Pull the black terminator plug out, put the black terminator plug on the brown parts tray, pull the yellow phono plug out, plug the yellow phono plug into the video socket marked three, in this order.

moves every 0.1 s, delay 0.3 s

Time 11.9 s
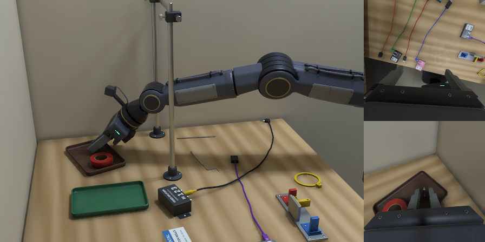C524 R435649543425566508511500599022e555593530 L587594396500600500464500593110e665529407

R511478497500499499500
R519476495500497498500
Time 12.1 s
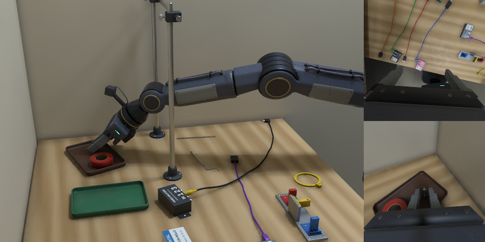C524 R435649543425566508511500599022e555593530 L587594396500600500464500593110e665529407

R533480491500494495500
R545490486499492492500
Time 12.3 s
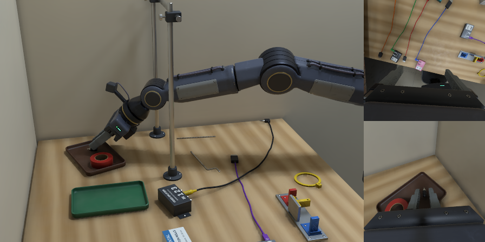C524 R436645543425566508511500599022e555589529 L587594396500600500464500593110e665529407

R552495482499490491500
R555498481499489490500
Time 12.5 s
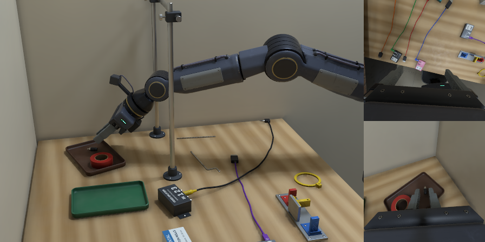C524 R440640542426567506508500600022e558581529 L587594396500600500464500593110e665529407

R556498481499488489500
R556499481499488489500
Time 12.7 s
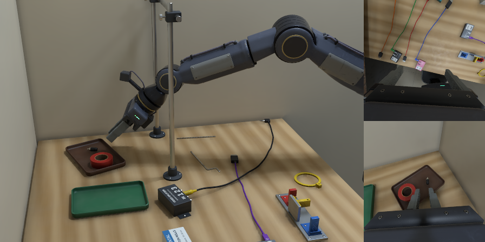C524 R451639538430572501502500600022e563569530 L587594396500600500464500593110e665529407

R555499481499489490500e525472506
R556498481499489490500
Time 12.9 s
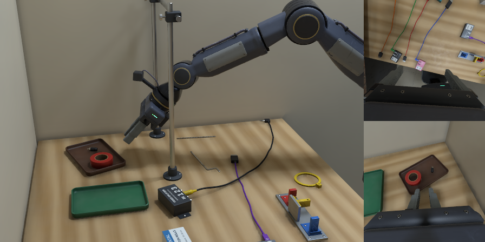C524 R462638534436576495493501600022e568559532 L587594396500600500464500593110e665529407

R553498479500489489500
R546499477501489490500
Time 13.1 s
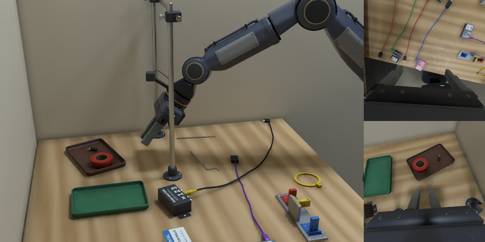C524 R474638530442581489485502599022e574552535 L587594396500600500464500593110e665529407

R538500471502490490500
R530500466503491490500
